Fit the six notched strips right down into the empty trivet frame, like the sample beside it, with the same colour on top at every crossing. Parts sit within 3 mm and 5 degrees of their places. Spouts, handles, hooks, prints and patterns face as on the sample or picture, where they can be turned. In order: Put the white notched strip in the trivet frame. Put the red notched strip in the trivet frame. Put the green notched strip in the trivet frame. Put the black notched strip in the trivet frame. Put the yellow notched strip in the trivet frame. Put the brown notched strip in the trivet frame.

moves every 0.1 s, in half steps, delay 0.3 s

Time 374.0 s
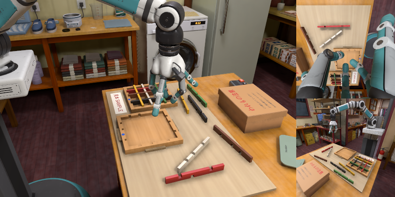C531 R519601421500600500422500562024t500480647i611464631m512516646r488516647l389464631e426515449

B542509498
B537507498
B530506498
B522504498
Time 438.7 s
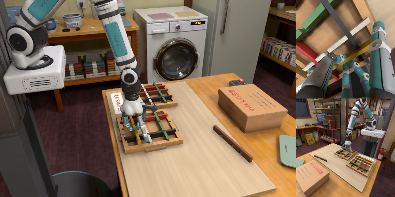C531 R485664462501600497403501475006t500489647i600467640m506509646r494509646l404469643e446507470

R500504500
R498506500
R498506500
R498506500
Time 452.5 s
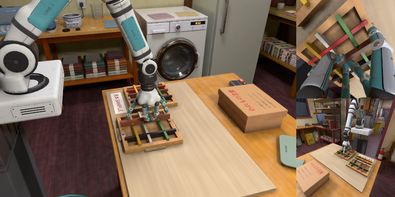C531 R501659473502600501527500404006t500488646i589471645m506508646r494509646l410470645e455506456

Rm487479482r512480485
hold
R501498496
hold
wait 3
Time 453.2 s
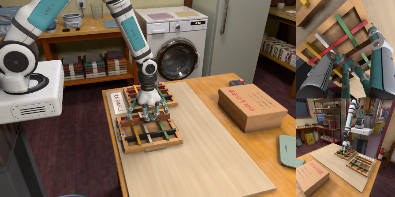C531 R501659473502600501527500404006t500488646i589471645m506508646r494508646l410470645e455506455

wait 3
R500500500498502502500
R502504500
R500506498
R498508498
R498510498
R498510500
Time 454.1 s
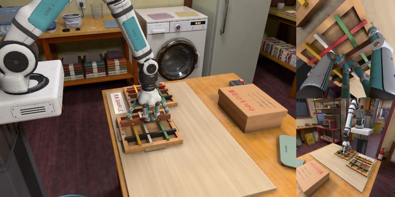C531 R501660473502600499526499404006t500488646i589471645m506508646r494508646l410470645e456507456

R498506498
R498502498
R499502496
hold
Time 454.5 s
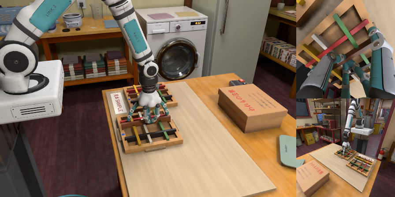C531 R501662473501600499526499404006t500488646i589471645m506508646r494508646l410470645e457509457

R500502498
R498504498
R498506498
R498508498
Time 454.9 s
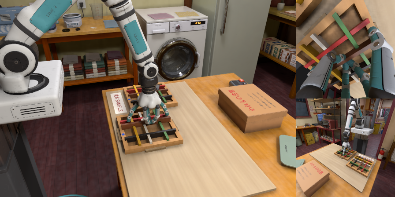C531 R501663473501600499526499404006t500488646i589471645m506508646r494508646l410470645e458509457

R498510498
R498510498
R498510498
R498508498
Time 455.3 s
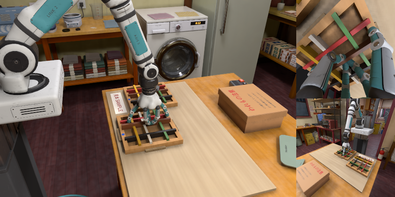C531 R501665473501600499526499404006t500488646i589471645m506508646r494508646l410470645e459510457

hold
hold
Rt500519487m491484488r508486489
R498498498t500506497m497495497r503496497
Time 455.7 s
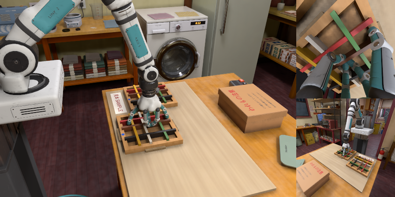C531 R501666473501600499526499404006t500488646i589471645m506508646r494508646l410470645e460512458

Rt500499500m500501500r500501500
hold
Rm500500499r499500500
Rt500500499m500500499r499500499
Rt500497499m502502499r498502499
Rt500494500i509497495m504505500r496505500l491497495
Rt500494500i513496492m505506500r496506500l484495491
Rt500498501i513496492m503504501r497504501l484495490
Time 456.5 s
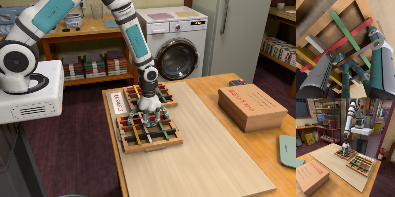C531 R501666473501600499526499404011t500485646i589471645m507510646r492510646l410470645e460511457

Rt500501500i513496492l488496491
R498496498i509497494l491497493
R498492498i508497493l493498494
R498482498i505498495
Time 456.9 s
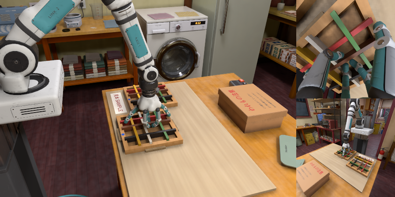C531 R501666473502600499526499404022t500480647i601467638m511515646r490515646l396466636e460512458

R498468498i506498494
R498452498t500497500i507498494m502502500r498503500l496499497
R498442498t500493500m504505500r496505500l496499496
R494436497t500491500i504499496m505507500r495507500
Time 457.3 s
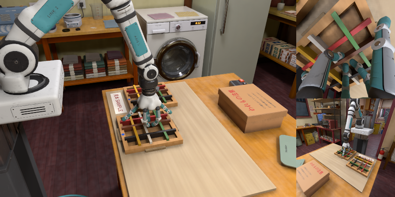C531 R501663473502600499526499404022t500481646i608465633m511515647r489515647l391464633e457509457

R485436493
R472436487
R456436482i503499497
R451438479
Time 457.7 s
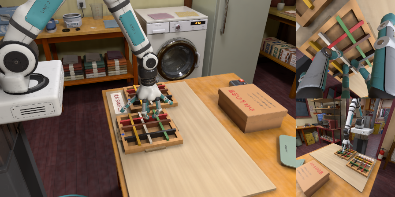C531 R501652473502600500526499404035t500474646i612464630m515520647r485520646l388463629e451503454

R451446479
R462458483
R477476490
R489488494
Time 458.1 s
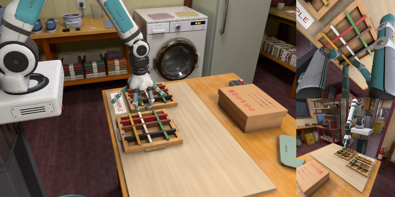C531 R490637469502600500526499404040t500472646i611464631m517522647r483523647l387463629e435491448

hold
hold
hold
hold
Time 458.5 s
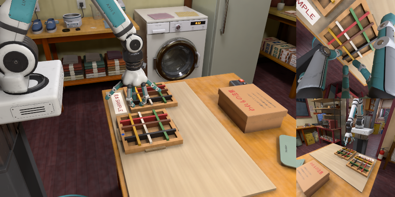C531 R487634468502600499526499404040t500472646i612464630m517523647r483523647l387463629e431489446

hold
hold
hold
hold
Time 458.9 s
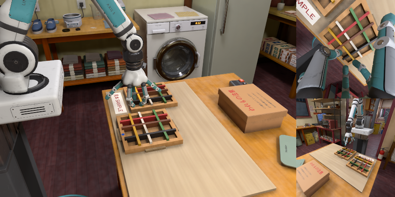C531 R487634468501600499526499404040t500472646i612464630m517523647r483523647l387463629e430489446

hold
hold
hold
hold
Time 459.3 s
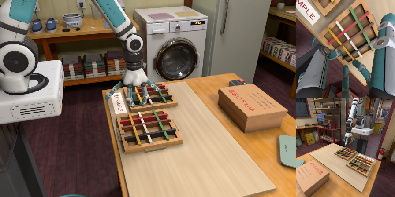C531 R487634468501600499526499404040t500472646i612464630m517523647r483523647l387463629e431489446

done
